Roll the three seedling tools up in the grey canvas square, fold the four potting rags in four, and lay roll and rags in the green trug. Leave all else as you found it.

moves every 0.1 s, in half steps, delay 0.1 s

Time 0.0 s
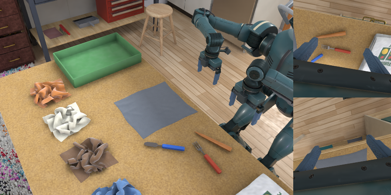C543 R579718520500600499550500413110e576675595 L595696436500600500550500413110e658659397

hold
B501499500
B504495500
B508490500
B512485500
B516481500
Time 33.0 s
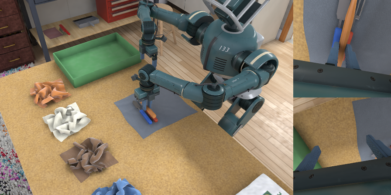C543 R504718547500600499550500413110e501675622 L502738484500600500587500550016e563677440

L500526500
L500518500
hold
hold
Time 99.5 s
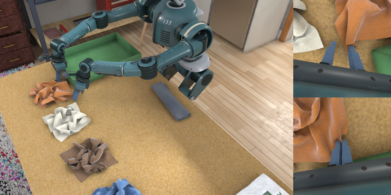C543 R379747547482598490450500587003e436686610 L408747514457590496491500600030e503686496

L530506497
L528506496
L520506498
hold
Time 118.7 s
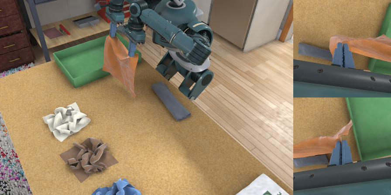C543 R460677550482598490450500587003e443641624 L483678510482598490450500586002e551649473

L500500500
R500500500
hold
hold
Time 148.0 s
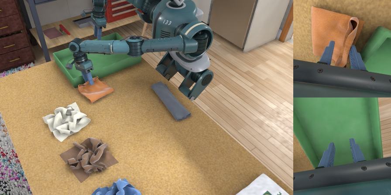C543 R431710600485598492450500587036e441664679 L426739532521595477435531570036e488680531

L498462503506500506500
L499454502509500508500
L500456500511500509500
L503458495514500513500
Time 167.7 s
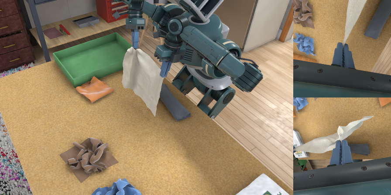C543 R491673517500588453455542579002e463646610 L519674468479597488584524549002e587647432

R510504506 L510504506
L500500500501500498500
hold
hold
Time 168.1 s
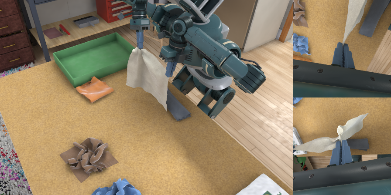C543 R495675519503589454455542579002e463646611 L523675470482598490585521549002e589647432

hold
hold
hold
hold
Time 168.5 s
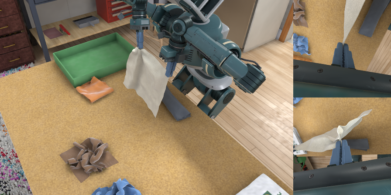C543 R495674519503589454455542579002e463646611 L523675470482598490585521549002e589647432

hold
hold
hold
hold
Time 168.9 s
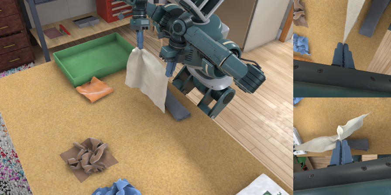C543 R495674519503589454455542579002e463646611 L523675470482598490585521549002e589647432

hold
hold
hold
hold
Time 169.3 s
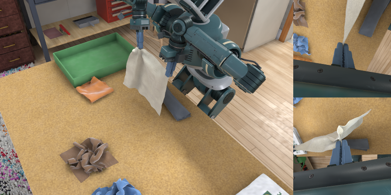C543 R495674519503589454455542579002e463646611 L523675470482598490585521549002e589647432

hold
hold
hold
hold
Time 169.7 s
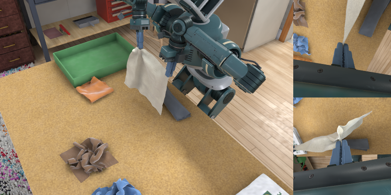C543 R495674519503589454455542579002e463646611 L523675470482598490585521549002e589647432

hold
hold
hold
hold
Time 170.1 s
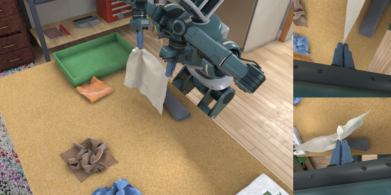C543 R495674519503589454455542579002e463646611 L523675470482598490585521549002e589647432

hold
hold
hold
hold
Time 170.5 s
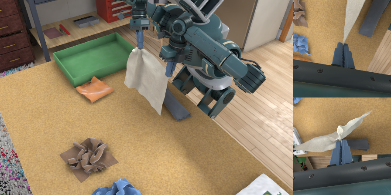C543 R495674519503589454455542579002e463646611 L523675470482598490585521549002e589647432

hold
hold
hold
hold
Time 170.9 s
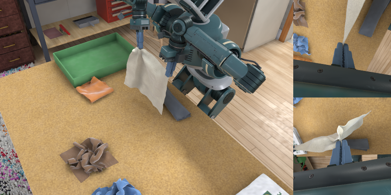C543 R495674519503589454455542579002e463646611 L523675470482598490585521549002e589647432

hold
hold
hold
hold
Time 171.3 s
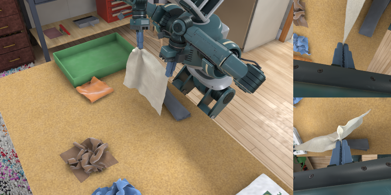C543 R495674519503589454455542579002e463646611 L523675470482598490585521549002e589647432

hold
hold
hold
hold
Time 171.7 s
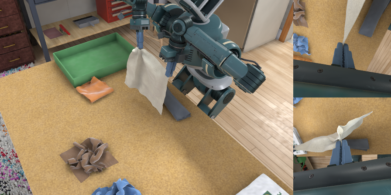C543 R495674519503589454455542579002e463646611 L523675470482598490585521549002e589647432

hold
hold
hold
hold
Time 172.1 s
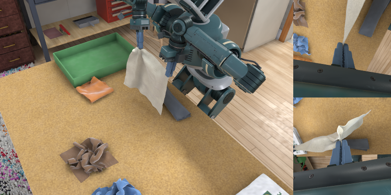C543 R495674519503589454455542579002e463646611 L523675470482598490585521549002e589647432

hold
hold
hold
hold
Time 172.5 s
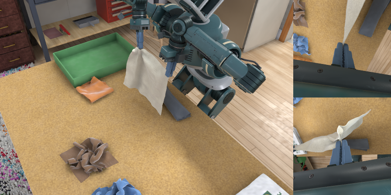C543 R495674519503589454455542579002e463646611 L523675470482598490585521549002e589647432

hold
hold
hold
hold
R521520496 L516512493
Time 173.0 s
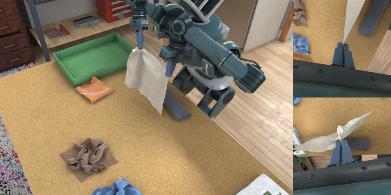C543 R495674519503589454455542579002e463646611 L523675470482598490585521549002e589647432

R541540494 L530522485
R541546494 L529526482
R528542496 L518526485e526518495
R510540494 L504528489e516514496
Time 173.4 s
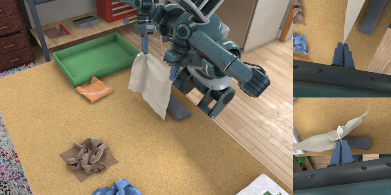C543 R502682518503589454455542579002e462646607 L528679467482598490585521549002e595652430

R495536493 L493528491e505510496
R483532490 L483530490
R473528487 L474530485
R470528485 L471530483
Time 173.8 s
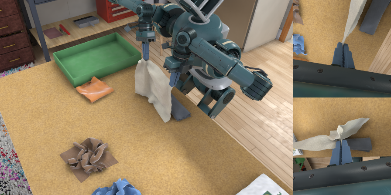C543 R501689517503589454455542579002e461648606 L527685465482598490585521549002e596654429

R469526482499500502500 L469528482
R467526481 L467526481
R465526480 L465524480499500502500
R463524480497502501500 L464524479
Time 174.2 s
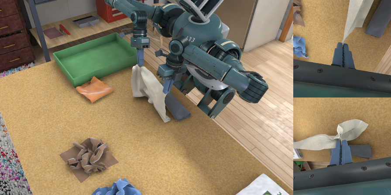C543 R493696512502589454455542579002e459654605 L519692460482598490585521549002e591657428

R461524479 L461524479
R460522477499500502500 L459522478499500502500
R460524477 L460522477
R462522478499502502500 L463522476499500502500e483498502
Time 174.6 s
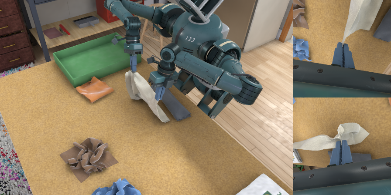C543 R485701507502588453455542578002e457658603 L510697456481598489584522549002e586658428

R462522478498502503500 L460522477498500503500
R462522478 L460520477498500503500
R460520477499502502500e498506492 L460522477498500503500
R459520476498502503500 L460520477498500503500
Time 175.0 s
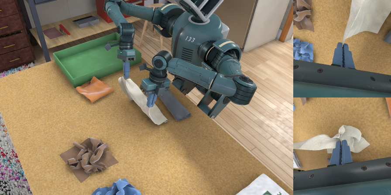C543 R477705503500588453455542579002e456661601 L503702451480597488584523549002e583658428

R460520477498502503500 L462518478498500503500
R461520479498502503500 L459518478498500503500
R461516479 L460518477498500503500
R462516478498502503500 L462516478497500505500
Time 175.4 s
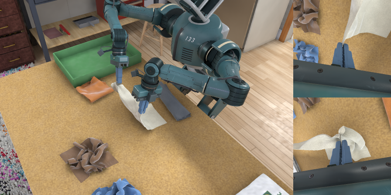C543 R468710498497588452455542579002e456663599 L494706446478597487584526548002e577660428

R462516478498502503500 L462516478
R462514478495502504500 L462514478497500505500
R462514478495502504500 L462514478497500505500
R462514478498502503500 L462512478497502505500
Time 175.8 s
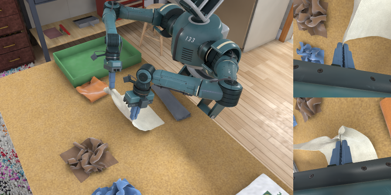C543 R459714493494586450455543578002e455667595 L485710441474595485583530548002e571662429

R462512478498502503500 L462512478497500505500
R464512479498502503500 L463512480
R464510482497502505500 L465510480498500503500
R479506488498502503500 L478506487e488498505
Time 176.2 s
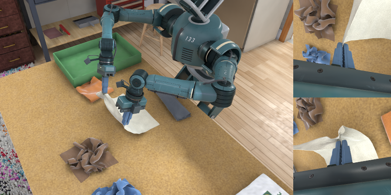C543 R452716488492586449455542579002e455669592 L477712437472595484582532547002e567663430

R493502496
L500498500499500502500
hold
hold
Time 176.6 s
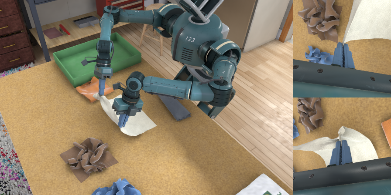C543 R449717487490585448455542579002e455669591 L475713435470594483582534547002e565663430

hold
L503500502
R491504499501496498500 L510504511500496500500
R484508500501490498500 L519508518500492500500
R485510503501488498500 L525510521500490500500
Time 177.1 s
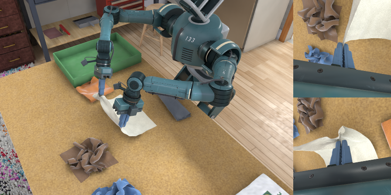C543 R448717487492585449453542578002e455671590 L476714437471594482581534548002e567663430

R490510506501488498500 L526512522500490500500
R493510508502490497500 L525512524500490500500
R497512510500490496500 L525514524500490500500
R504512514499492497500 L526514522499492502500
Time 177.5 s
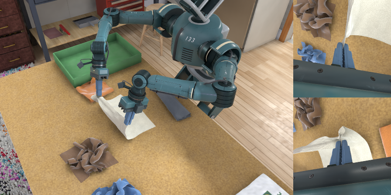C543 R446719488497586449448542574002e455673591 L481716441472594480577535554002e569663429

R513512517498492496500 L525514524497494505500
R522512522499492495500 L525514524497494505500
R528514528499492495500 L525516524495494504500
R530514527499494495500 L525518524495494504500
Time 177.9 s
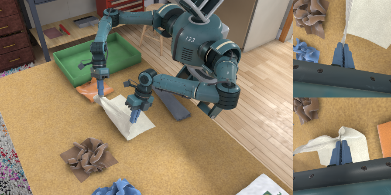C543 R449722492504585448445545570002e454676597 L487719447470592476572539557002e573664428

R530516524499494495500 L526520522495496504500
R528518523499496495500e499504525 L525520521497498505500e514502496
R525518521498498496500 L525522521496498507500e510500499
R523518520498498496500 L525522521494498506500e509506496
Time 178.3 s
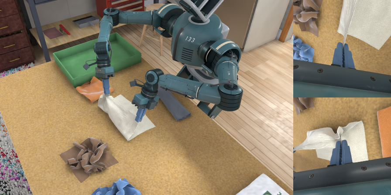C543 R454726497508585447444548568002e454677601 L492723451467590473570543558002e575665427

R523522520499498495500 L523524520494500506500e506510497
R521524519499498495500 L521526519495500504500
R519524518498498496500 L522526518497500505500
R520522517498498496500 L522526518496500507500
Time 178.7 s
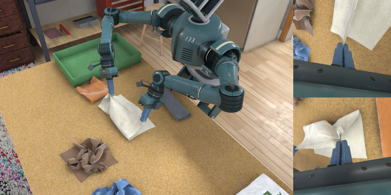C543 R459730501512583446445550566002e454679606 L497728455463588469567548556002e576667427

R520520517499498495500 L522524518494500506500
R520520517499500495500 L520524517494500506500
R519518516498500496500 L517522515495500504500
R517518515498498496500 L517522515495500504500
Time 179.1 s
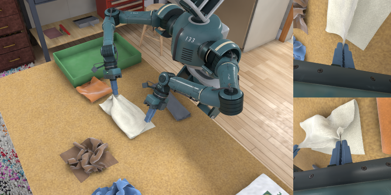C543 R464735505515582445446553565002e455682610 L502734459459585466565553554002e576670426

R517518515499498495500 L515522514494500506500
R515516514497498494500 L516522512494500506500
R515516514 L516522512497500505500
R515516514498498496500 L515520511497500505500
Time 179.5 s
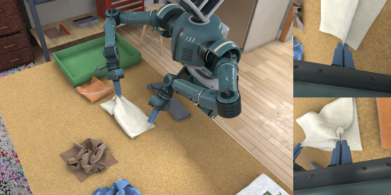C543 R467739508518580444447557563002e455685614 L505739462456581463563558552002e575673426

R513514510498500496500 L513520510495500504500
R508508507498500496500 L508512507496500502500
R503504502 L502504501
R500500500
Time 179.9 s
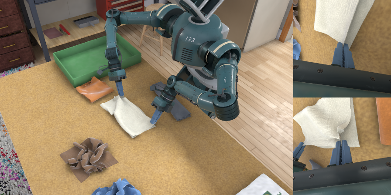C543 R470741511521579442448559562002e456687617 L508742464453579460561561551002e574676426

hold
R500500500500500500524 L500500500500500500522
L502498501
R501498503 L503498502
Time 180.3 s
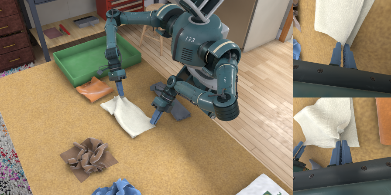C543 R470742511521579442448559562007e456687617 L508742464453579461561561551012e574676426

R501498505 L503498502501500498500
R503496506 L503500502
L502500501
hold
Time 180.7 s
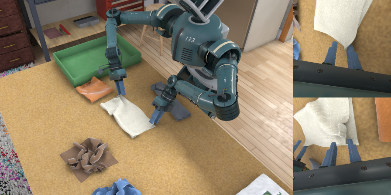C543 R470741512521579442448559562026e456687618 L509742465454580461561561551024e574676426

hold
R496484511502500501500 L509488505506500494500
R491468523503500502500 L517478510511500490500
R491462527504500505500 L517476507512500488500
R492466525504500505500 L511480504512496488500e512476500
